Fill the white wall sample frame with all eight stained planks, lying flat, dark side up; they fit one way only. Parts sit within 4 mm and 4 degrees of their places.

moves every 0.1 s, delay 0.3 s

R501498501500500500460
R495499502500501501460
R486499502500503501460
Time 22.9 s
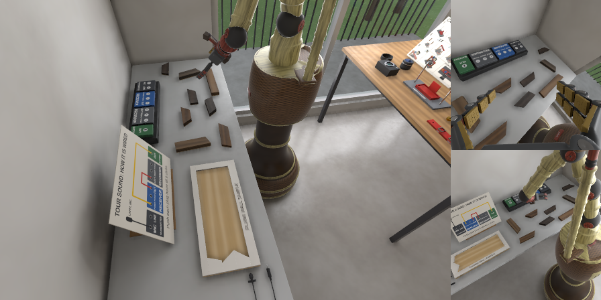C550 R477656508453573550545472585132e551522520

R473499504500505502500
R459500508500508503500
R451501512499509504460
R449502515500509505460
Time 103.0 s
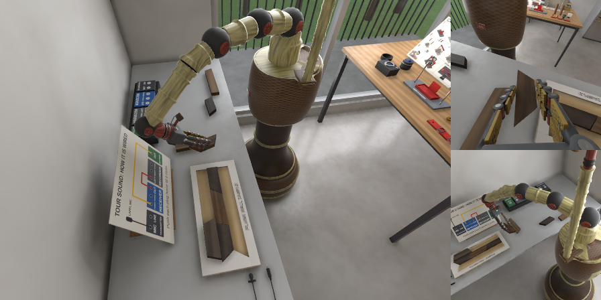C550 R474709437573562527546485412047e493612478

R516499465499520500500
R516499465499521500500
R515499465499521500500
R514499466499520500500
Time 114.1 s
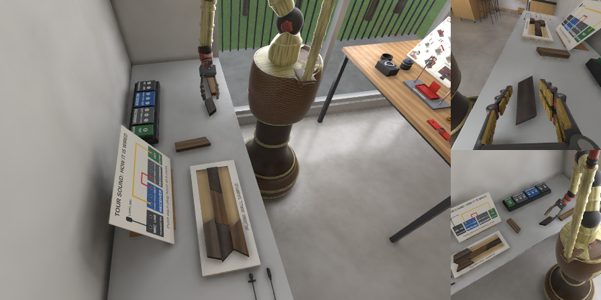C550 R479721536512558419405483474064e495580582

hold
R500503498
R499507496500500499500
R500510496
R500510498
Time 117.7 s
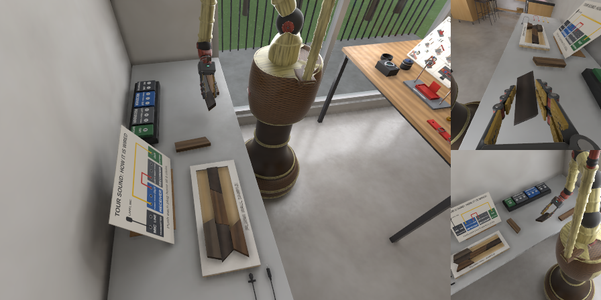C550 R479708521510559420404484476047e500567568

R512503454499503501500
R514504456500503501500
R513503465499503500500
R510501475499502500500
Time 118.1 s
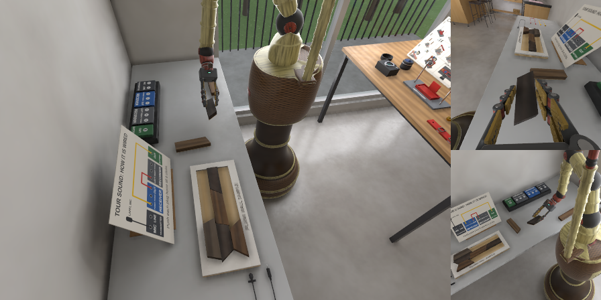C550 R481708503508558419404484479047e500566557

R506500488
hold
R500499502
hold
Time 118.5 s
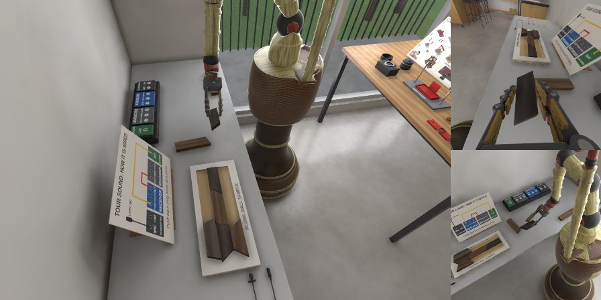C550 R487709486505558419403483482047e502567544

hold
hold
hold
R501498502
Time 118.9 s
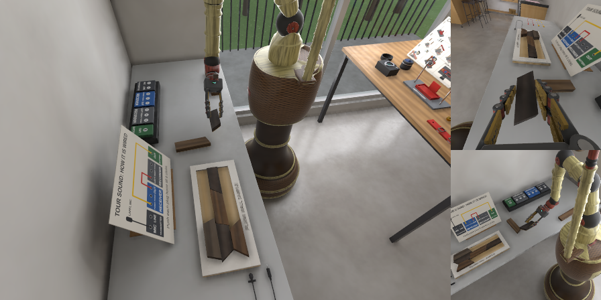C550 R486710486505557418403483482047e502567544

hold
hold
hold
B500502500
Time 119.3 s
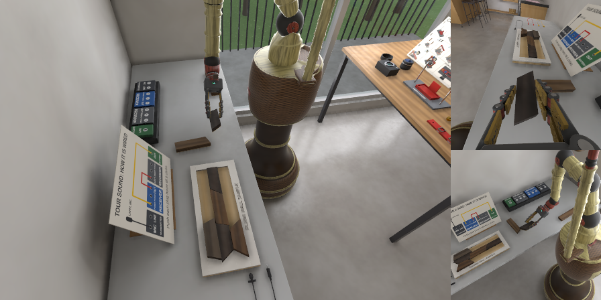C550 R487710486505557418403483482047e502567544

B500507500
B500514500
B500521500
R501499498 B499529500
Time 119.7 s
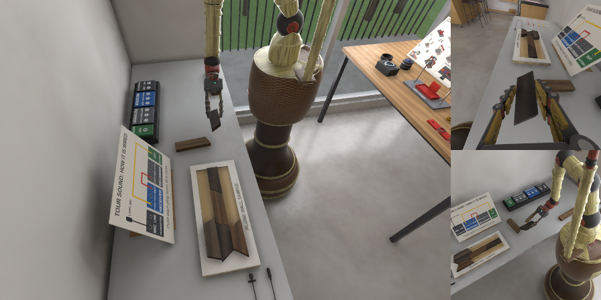C550 R487710485505557418403483482047e502567543

B499536501
B499542501
B499547501
B499552500
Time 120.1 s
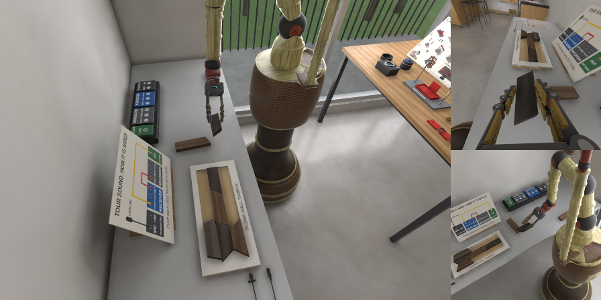C550 R488710475505557418403483482047e503567535

B500557500
B500561501
B499563501
B499564501
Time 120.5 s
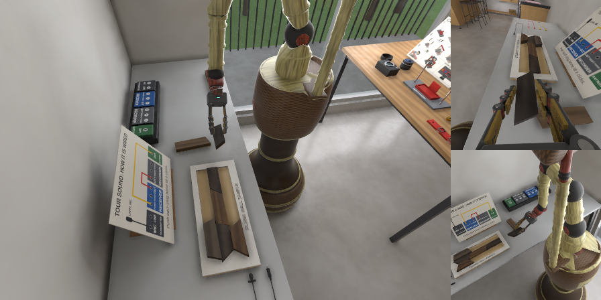C550 R492710454505557418403483482047e507567515

B499565501
B499565501
B499565501
B499563501
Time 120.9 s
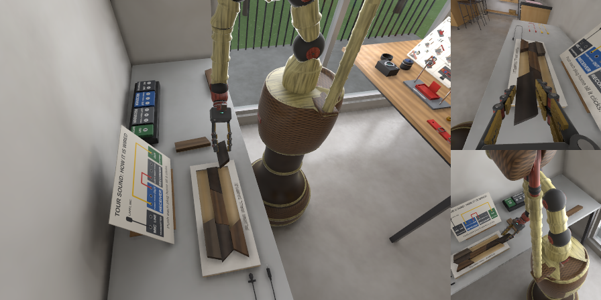C550 R497710426505558418403483482047e512567488

B499560501
B499556501
B499551500
B499546500
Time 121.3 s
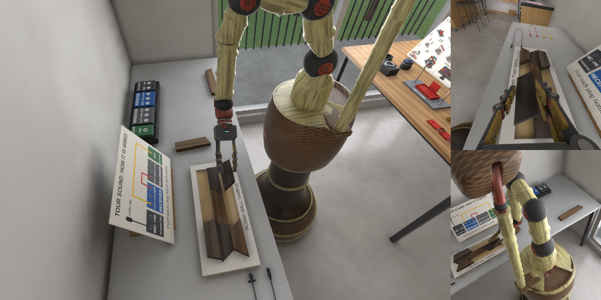C550 R503710395506558418403483481047e518567453

B499541500
B499535501
B500528501
B500520500
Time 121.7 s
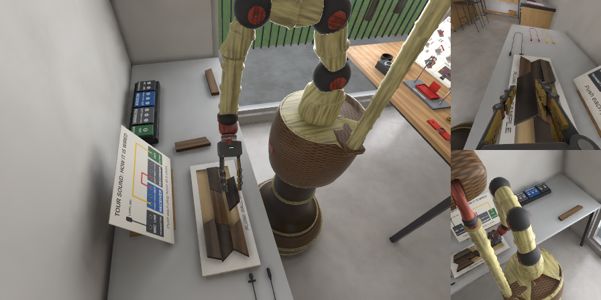C550 R507710375506558418403483481047e522567433

B500513500
hold
hold
hold
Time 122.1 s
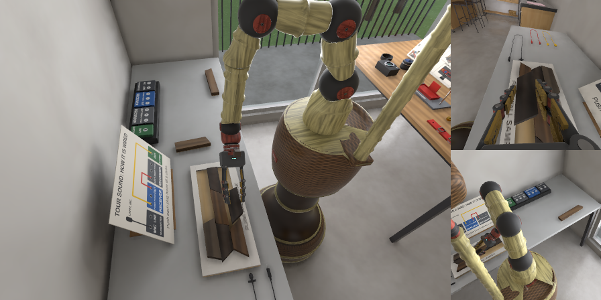C550 R509710365506558418403483481047e523567424

hold
hold
hold
hold
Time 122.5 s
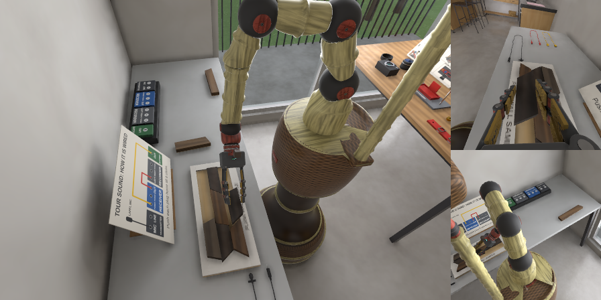C550 R509710365506557418403483481047e523567424

hold
R498502504
R496507506499501501500
R497510506
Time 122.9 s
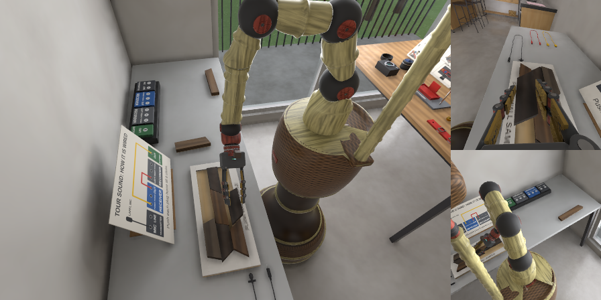C550 R509710365506558418403483481047e524567423

R499510504500501500500
R500506502
R501501501
hold
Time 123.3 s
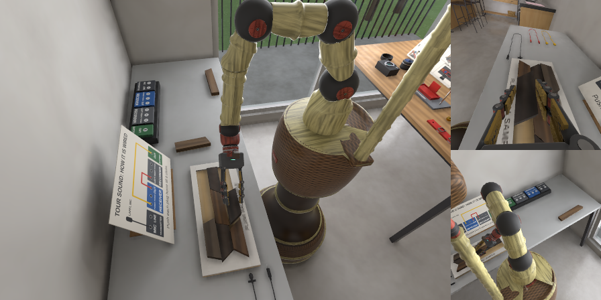C550 R507714367505557418403482482047e521571425

hold
R501499501
R501501501
R501503501
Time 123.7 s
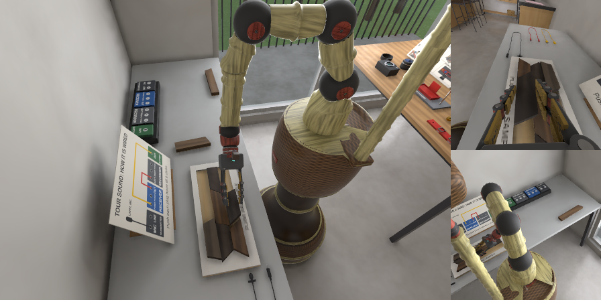C550 R507715367504557418403482482047e521572425

R501503501
R501503501500501501500
R501503501
R501504500
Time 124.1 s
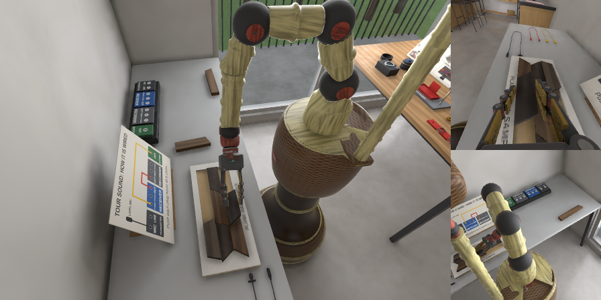C550 R507716367505557418403483482047e520573425

R501504500
R501504500
R501503500
R501502500
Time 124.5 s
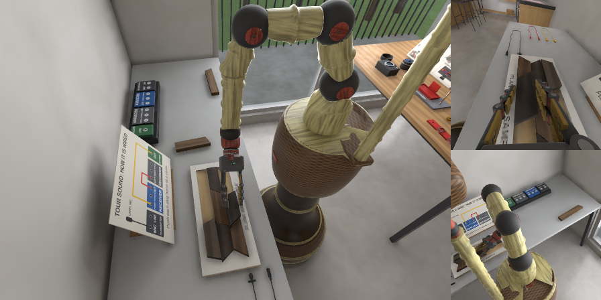C550 R507719367504557418403482483047e519576424

R500502500
R499502499
R499501499
R500501500
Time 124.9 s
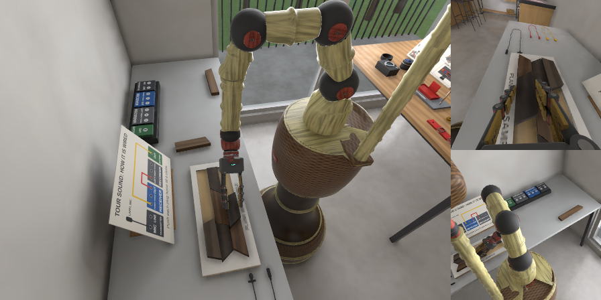C550 R507721366504557418403482483047e518578424

R500501501500500500500
R501501501
R501501501
R501502502
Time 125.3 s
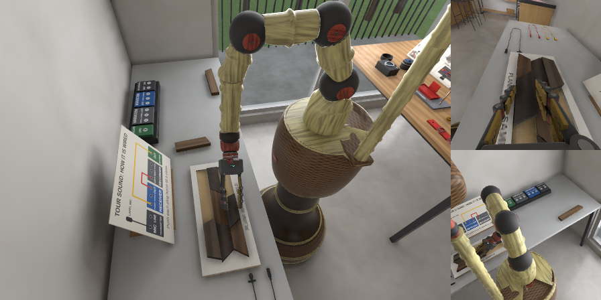C550 R507722366504557418403482483047e517579423

R502502502
R502502502
R501501502
R500500501
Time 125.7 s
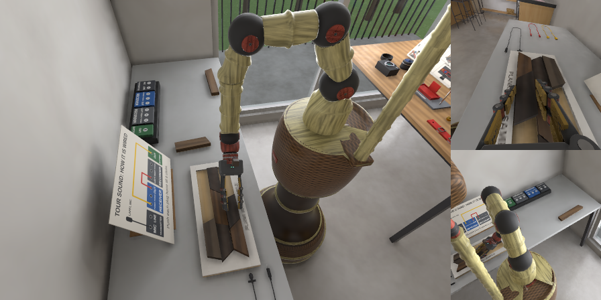C550 R507724366504557418403482483047e517581424

hold
hold
R501499501500500500510
R501499501500500500508
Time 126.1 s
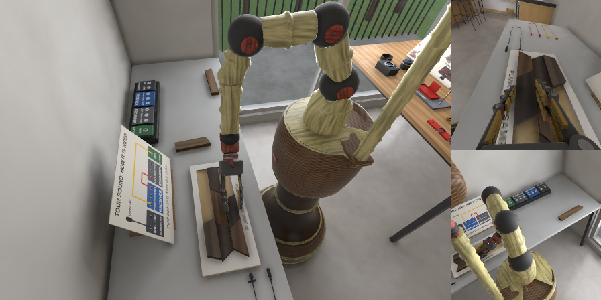C550 R507724366504557418403482483047e517581424

hold
hold
hold
hold
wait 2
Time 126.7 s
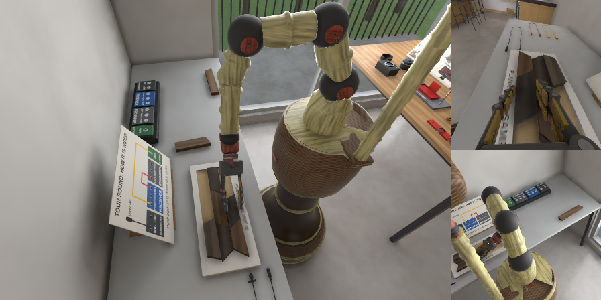C550 R507725366504557418403483483056e517581424

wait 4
R500494502500500500508
R499486503500501500500
R495478511500505500500
R489473524500511499500
R483475534500516498500
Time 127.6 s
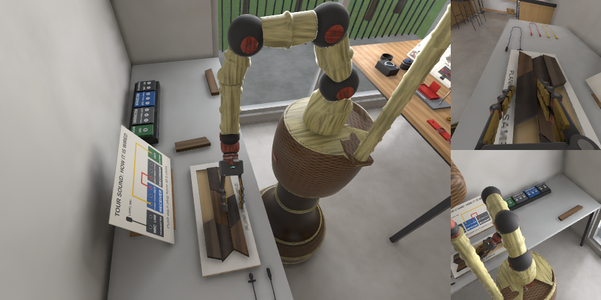C550 R507723366504558418403482483055e518579424

R481482539500518498500
R480490539500518498500
R480494539500518498500
R480496539500518498500
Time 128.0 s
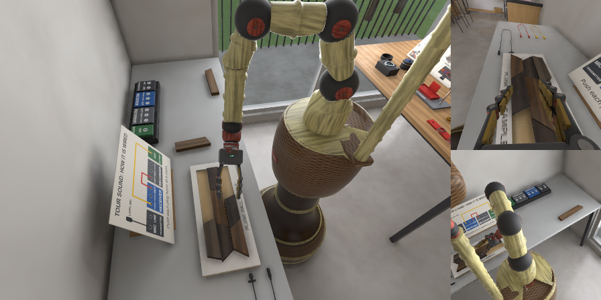C550 R502714375492558419401484498063e522571432

R480497539500519498500
R479498539500519498500
R480499539500519498500
R480500539500519498500
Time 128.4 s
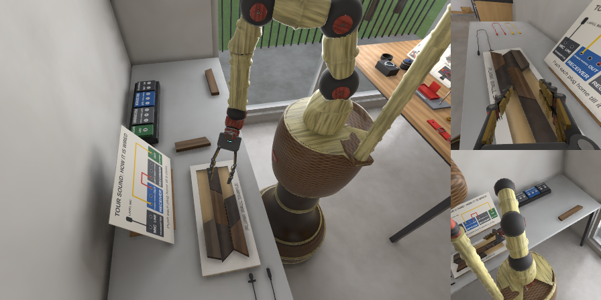C550 R492711395470558425405487528063e527567446

R480500539499519499500
R479500540499519499500
R480501540499519499500
R480502539499519499500
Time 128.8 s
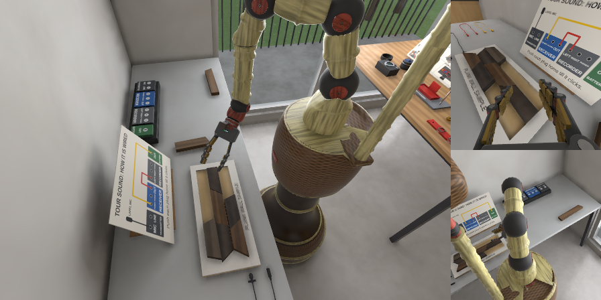C550 R485711410454559434414490551063e530567452

R480503539499519498500
R480503539500520498500
R480503539500520499500
R480505539499519500500
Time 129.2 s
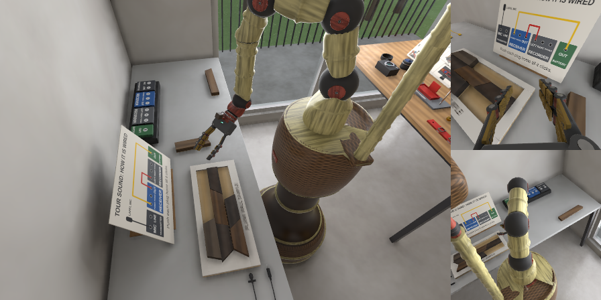C550 R476712428438558447432493573063e532568459

R481508540499519500500
R483511536499518499500
R487514526499513499500
R493513515500508500500
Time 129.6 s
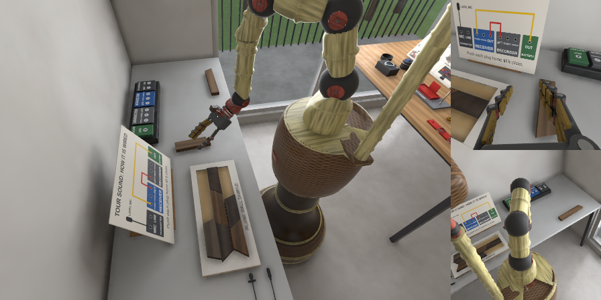C550 R467714445427559465455496589063e532570462

R498507506
R500501500501502500500
hold
R501498499
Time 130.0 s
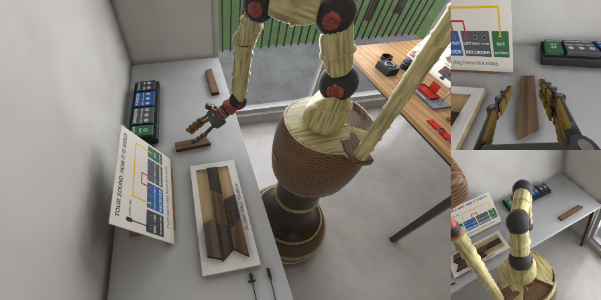C550 R461720458422559479473498596063e529576465

hold
R501499500
R500503500
R500508501
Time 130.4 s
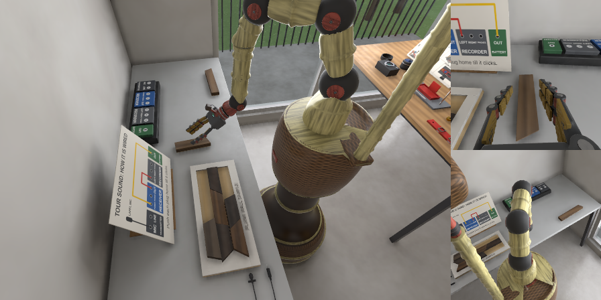C550 R461720457422559481474498597063e529576464

R500512500
R501514500
R501512500500500501500
R502509499
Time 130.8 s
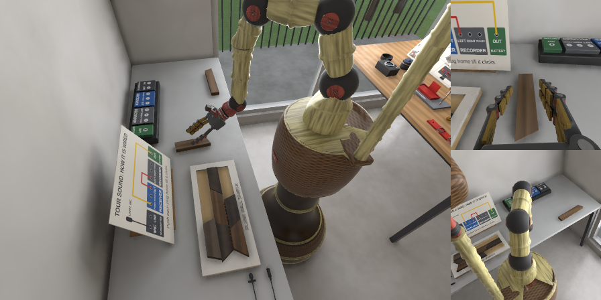C550 R460722458422559481474498597063e528578465

R502505499
R502502499500500500475
R501500499
R501499499
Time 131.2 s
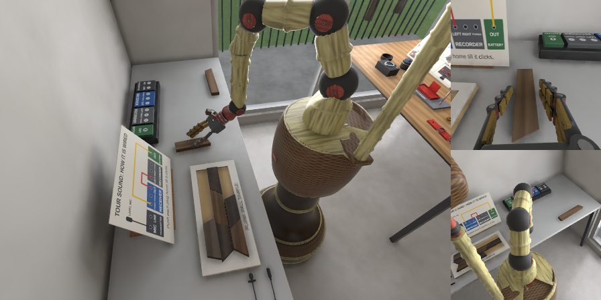C550 R460728458421558480474498597063e526585466

R501499499
hold
hold
hold
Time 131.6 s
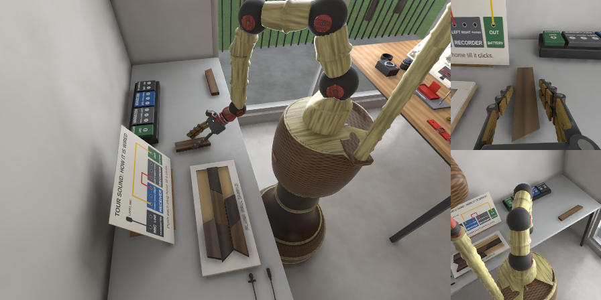C550 R460729458421559480474498597061e526585466

hold
hold
hold
hold
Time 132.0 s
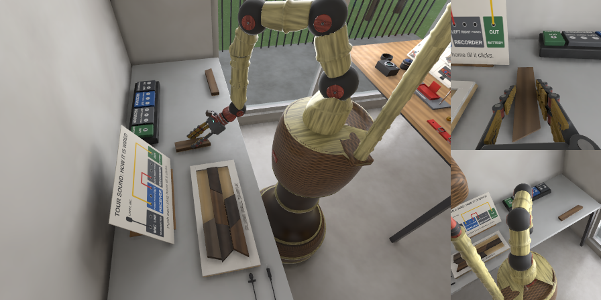C550 R460729458421559480474498597048e526585466

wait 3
R501498499
hold
hold
R502486498500499500500
R502474496500496500500
R504467493500489500500
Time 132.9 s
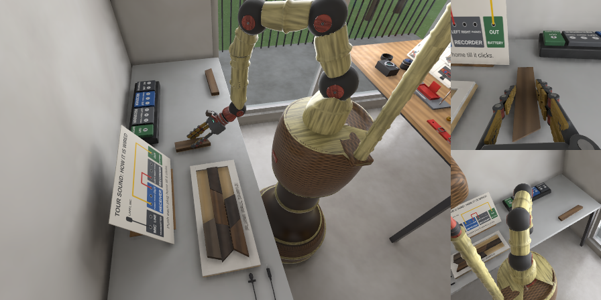C550 R460729458421559480474498597048e526585466

R507468490500482500500
R507474489499478500500
R507482489499478500500
R507487489499478500500
